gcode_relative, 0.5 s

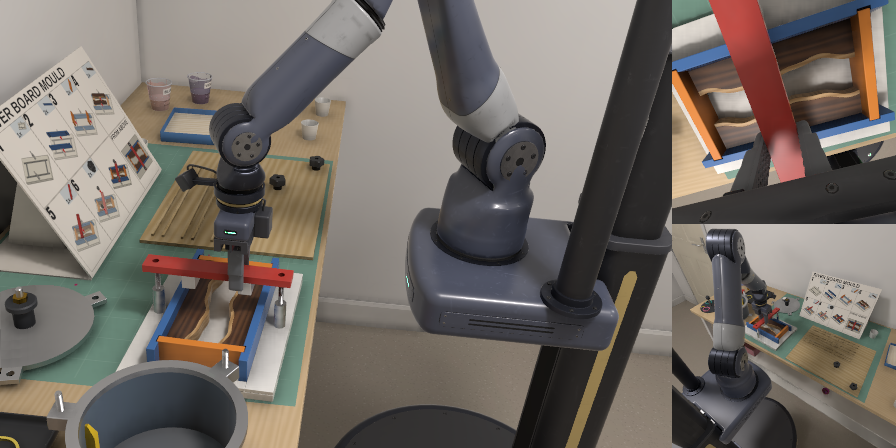R 434 175 906, 0 0 -100, -2 -100 0, 29. Base. Camera 277 1021 1501, 2 -86 -50, -99 -7 8

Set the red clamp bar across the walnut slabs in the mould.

G91 G1 X0.1 Y-1.5 Z-11.7 A-0.1 B-0.4 C-0.5 S16.9
